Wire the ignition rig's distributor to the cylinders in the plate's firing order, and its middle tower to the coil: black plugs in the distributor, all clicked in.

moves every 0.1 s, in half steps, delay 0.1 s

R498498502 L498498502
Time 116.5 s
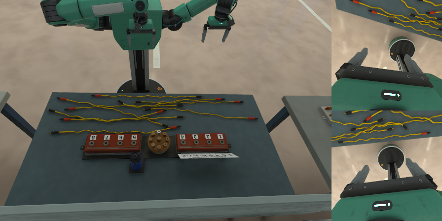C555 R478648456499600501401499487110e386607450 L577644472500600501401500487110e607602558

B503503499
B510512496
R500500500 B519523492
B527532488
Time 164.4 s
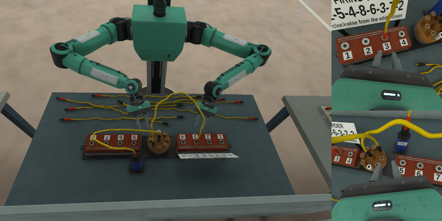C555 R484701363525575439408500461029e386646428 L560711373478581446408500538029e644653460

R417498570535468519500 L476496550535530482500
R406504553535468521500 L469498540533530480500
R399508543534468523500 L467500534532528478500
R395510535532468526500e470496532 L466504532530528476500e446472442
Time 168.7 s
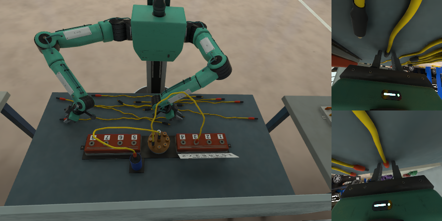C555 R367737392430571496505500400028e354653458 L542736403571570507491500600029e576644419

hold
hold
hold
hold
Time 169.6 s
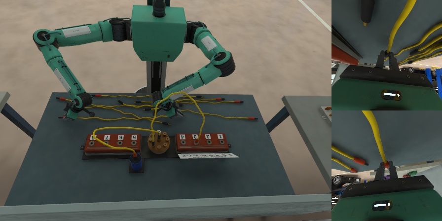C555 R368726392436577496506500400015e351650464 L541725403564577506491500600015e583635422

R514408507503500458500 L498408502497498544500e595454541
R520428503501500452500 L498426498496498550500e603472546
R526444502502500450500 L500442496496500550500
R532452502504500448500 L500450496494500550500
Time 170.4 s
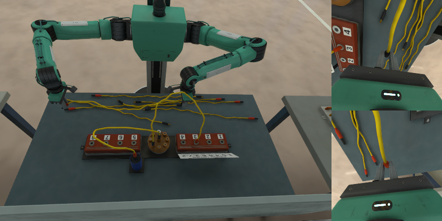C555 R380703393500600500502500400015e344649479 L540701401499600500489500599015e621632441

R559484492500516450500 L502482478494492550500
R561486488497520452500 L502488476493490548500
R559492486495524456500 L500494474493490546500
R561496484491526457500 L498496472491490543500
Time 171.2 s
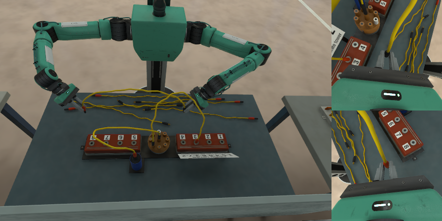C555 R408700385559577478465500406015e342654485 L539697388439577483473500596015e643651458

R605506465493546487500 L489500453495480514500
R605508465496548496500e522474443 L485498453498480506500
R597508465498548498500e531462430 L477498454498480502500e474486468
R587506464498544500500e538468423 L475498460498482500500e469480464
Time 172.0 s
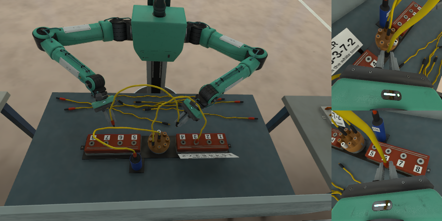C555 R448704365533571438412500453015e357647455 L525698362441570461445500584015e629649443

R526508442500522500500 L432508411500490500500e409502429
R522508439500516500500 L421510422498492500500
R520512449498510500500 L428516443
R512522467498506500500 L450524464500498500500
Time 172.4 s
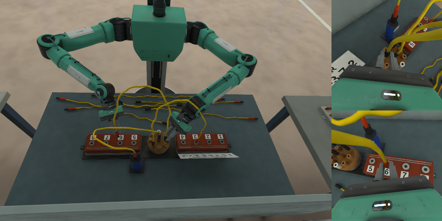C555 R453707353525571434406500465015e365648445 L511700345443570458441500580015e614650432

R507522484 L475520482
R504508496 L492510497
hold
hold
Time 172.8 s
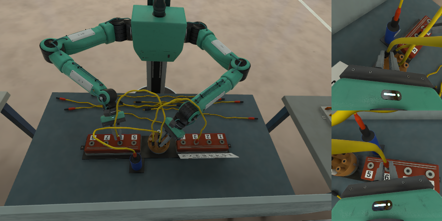C555 R454710349524571433406500466015e369650441 L506704341443571458440500580015e606653427

hold
R500506502 L502504500
R502512502 L504510502
R502512502 L504510502
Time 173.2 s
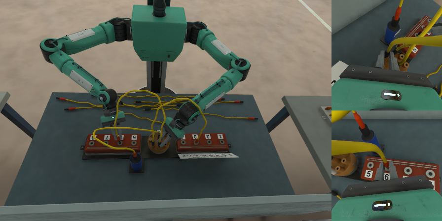C555 R454712350524571433406500466015e368650441 L506705341443571458440500580015e606653427

R502510502 L502510502
R500514502 L500512502
R500518502 L500512504
Re509500493 L502508504
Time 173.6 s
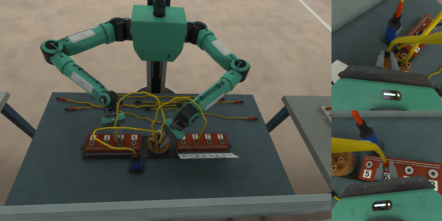C555 R454715350524570433406500466015e369652441 L507708341443570457440500580015e606655427

L502506502500498500500e492500495
R500502502
hold
R500504502 L502506502
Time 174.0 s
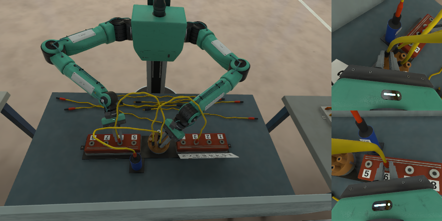C555 R454716350524570433406500466015e369652440 L507708341443570457439500580015e606654427

R500512502 L502512502502500498500
R500522502504500502500 L502520502502500496500
R500528502506500502500 L502526502504500494500
R500528502506500502500 L504526502
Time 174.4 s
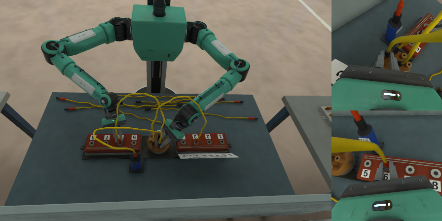C555 R454717350524570433406500466015e369653440 L506709341443570457440500580015e606655427

R500534504508500503500 L504532502504500494500
R500540504510500503500 L504538502507500492500
R500544504512500503500 L504542502
R500544504 L504544502509500493500
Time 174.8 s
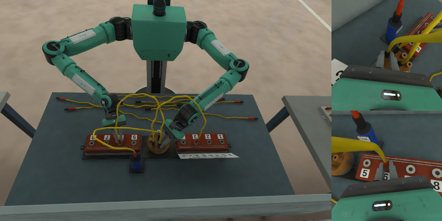C555 R454720350524571434406500466015e370654439 L506710341444570457439501580015e605656426

hold
hold
R500522504508500503500 L504522502504500496500
R500510502504500500500 L502510502502500498500
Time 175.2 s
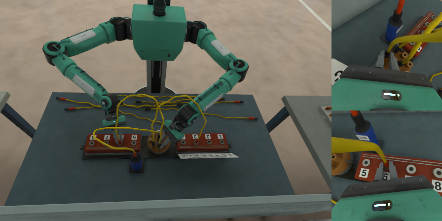C555 R455720350524571433406500466015e370655439 L506710341444570456439501580015e605656426

R500500502502500500500 L502500502502500500500
R500494502 L502494502
L504492502
R500492502500502500500
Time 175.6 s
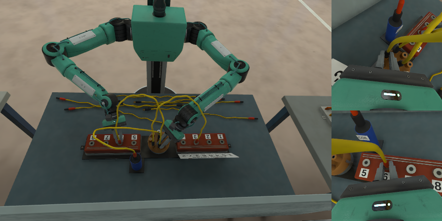C555 R454720350524571434406500466015e369655440 L506710341443570457440500580015e606656427

hold
hold
R502496504500500500500 L502496504
hold
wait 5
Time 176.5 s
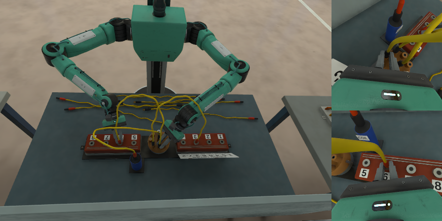C555 R454720350524571434406500466015e369655440 L506710341443571457440500580015e606656427

hold
R502496502500500500510 L502496504500500500510
R502496502500500500508 L502498504500500500508
hold
L502500502
R500502502
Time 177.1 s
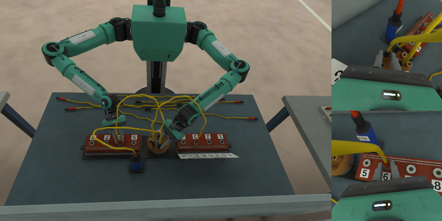C555 R455719350524571434406500466023e369654440 L506710342443570457440500580023e606656427

R495492518 L513490511
R487478541500498502506 L534474527500500500506
R481466567508494505500 L544462553500502498500
R479462591520486507500e465460542 L546460582504506494500e561468541
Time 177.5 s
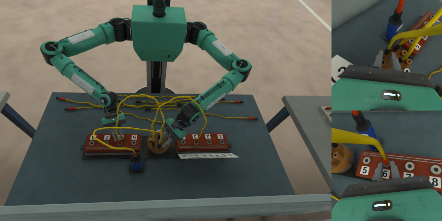C555 R452717355524572435406500465029e364652445 L511707345444571457440500580029e613653431

R467468598529480512500 L539468601509510487500e551460538
R447476592535476517500 L528478612514514479500e536460531
R430486583537472521500 L512490605518518471500e509464513
R418490578537470521500 L502500588523524464500e478460492
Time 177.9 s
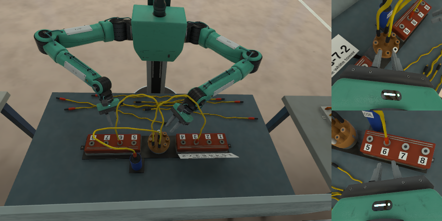C555 R445711373525584452411500454029e358646454 L518701364448578465445501583029e622646437

R408494574534472523500 L493510566523526460500
R401496569534474525500 L486516549521526459500
R399498567532472528500 L483520537517524459500
R399496567530472530500 L484520529515524459500
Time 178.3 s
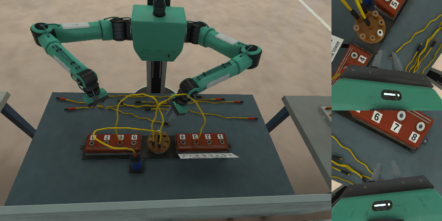C555 R423709391515598483425500434029e350645468 L517703380472595489463500593029e610637432

R399496567530474530500e488496527 L484520525513524457500
R399496567530474532500e488494527 L482520523511524457500
R399498565526474534500e488502527 L482522521509524459500
R399498563523472536500e486508531 L482522521507524456500
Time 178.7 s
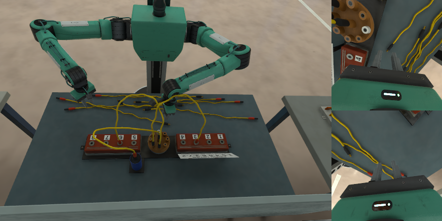C555 R403709403496600503438500421029e347645474 L514707384499600499478500598029e596633426

R403502561523472536500e486510531 L484522521505524456500
R405508561521474538500e486512533 L484524521503524456500
R408518557519474539500 L484528521499524458500
R416528552515472539500 L485530519497524458500
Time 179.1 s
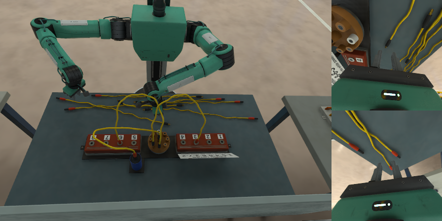C555 R379711418465592516458500409029e342649484 L509713389536593501499500600029e569631421

R424540549513474539500 L487536517497524458500e396514497
R433554543511476539500 L487542515495524460500e398520501
R450554532510478533500 L489540511494520466500
R468544522506484525500 L495532508496514476500
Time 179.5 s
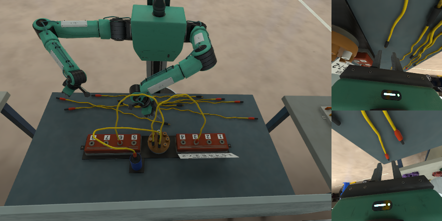C555 R364720427441579515475500403029e340653489 L506720392560579491515500599029e552633421

R485526513503492514500 L500520506497508486500
R498508506
hold
R502498502
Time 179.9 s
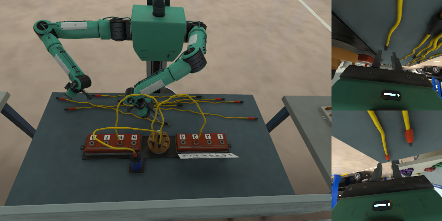C555 R359727430431571512483500402029e340655489 L505725393569571485522499598029e544637421

hold
R490502503e495512510 L514504499
R471510506e494520522 L534510494
R457520507e494516526 L549520491498502500500
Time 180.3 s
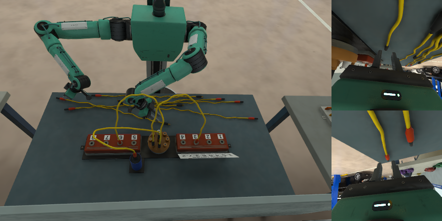C555 R357727430431571513482500402029e340656490 L507726392569571485522500598029e544637421

R451528507500502502500e492512524 L557528488
R464532505e495510512 L549532491
R482530503e498508500 L528534496
R496524502 L510526499
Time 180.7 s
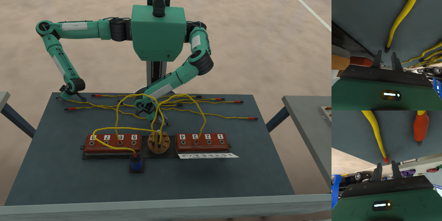C555 R348734431430571513482501402029e339659495 L518733390569571484523500597029e552639420

R500514502 L502514502
R502504502 L500506502
hold
hold
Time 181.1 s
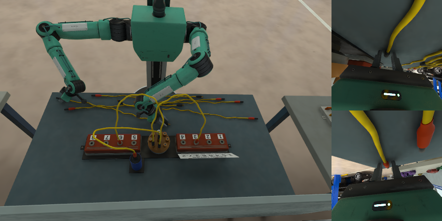C555 R348737431430570513482500402028e339660494 L518736390569570484523500597029e552642419

R502500502500500500472 L502502502500500500472
hold
R502500500
L500502500500500502500
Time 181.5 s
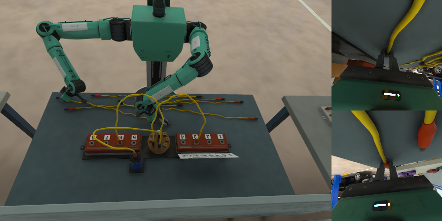C555 R348737431430570513482500402015e339660494 L518736390569570484523500597015e552642419

hold
hold
R504474500498500496500 L498474500502502504500e508478503
R506444500497500490500 L496442500501502510500e524456506
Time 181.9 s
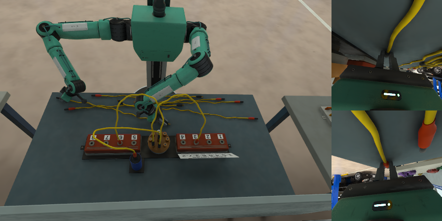C555 R348737431430571513482501402015e339660494 L518735390569571484523500597015e552642419

R508414503496500478500 L498412504504500522500e551440510
R510402503494500468500 L500400506508498533500e577436516
R514410501491500459500 L500406506509498541500
R516428497491500455500 L500426506511500547500
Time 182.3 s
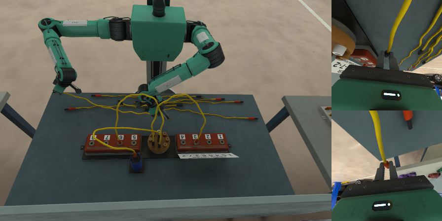C555 R350716431450586509482500402015e337662509 L517715390550586488523500597015e569627423

R521444491491500453500 L501442508512500549500
R529452488491500451500 L503450508512498549500
R537458485489502451500 L505456510512496549500e599510523
R544464479489504453500 L507462513511494549500e594520525
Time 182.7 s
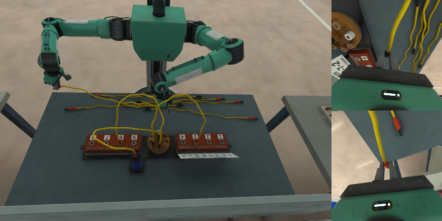C555 R355707428480598504481500402015e337664514 L517705392520598495522500597015e587626426

R548470471489506453500 L507468509509492549500e592530527
R553476466489508453500 L510478505509488547500e584540526
R555482460489512455500 L508482501509482547500e578544528
R557488458489514457500 L508486497507478545500
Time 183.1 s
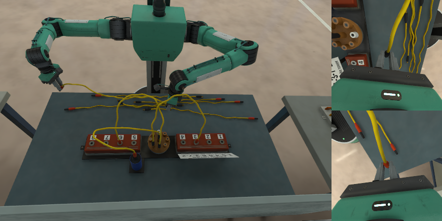C555 R366701421515599496476500403015e337663513 L518699393484599502514500599015e608631432

R557492456487516459500 L506492494503474544500
R555494454485520461500 L505496490501472542500
R558496452485522463500 L505496488497470540500
R558498450484522465500 L507496484495468538500e550532536
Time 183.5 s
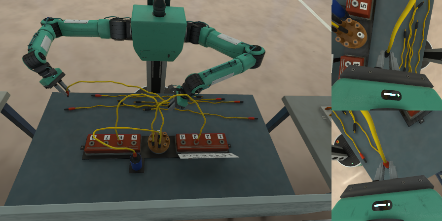C555 R378700410543589483462500407015e337662511 L519698391452588497494500600015e623642440

R560498444484524469500 L509498483495466536500
R562498440484526475500 L514500479494462530500
R567502435487530481500 L520500473492456522500
R565504433491532487500 L524498472493452514500
